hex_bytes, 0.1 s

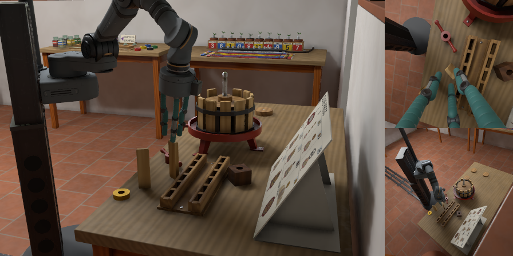R -66 404 1142, -11 98 16, 81 0 59, 36. Base. Camera 556, -1 32 95, 100 2 0

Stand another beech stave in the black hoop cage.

7F67FD87A7F67F480CB7D800800800
